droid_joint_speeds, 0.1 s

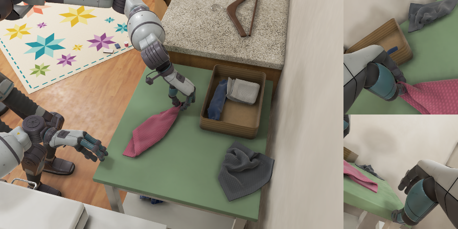R joints 34 60 -51 138 -48 -75 92, 570 -246 38, 73 -12 -67, 66 -13 74, 55, tips 21 21 153, 30 96 154, 6 96 155. L joints 99 33 -78 97 44 -79 67, 816 55 54, -7 -1 -100, -100 -5 7, 0, tips 21 -48 152, 29 -69 155, 6 -67 153. Torso joints 407. Camera 1004 -855 1079, -16 63 -76, 97 23 -1

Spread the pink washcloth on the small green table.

[0.00, 0.00, 0.00, 0.00, 0.00, 0.00, 0.00, 0.54, 0.000, 0.000, 0.000, 0.000, 0.000, 0.000, 0.000, 0.000, 0.000, -0.02, 0.00, 0.01, -0.04, 0.04, 0.03, -0.03, 1.00, 0.000, 0.000, 0.000, 0.000, 0.000, 0.000, 0.000, 0.000, 0.000, 0.000]
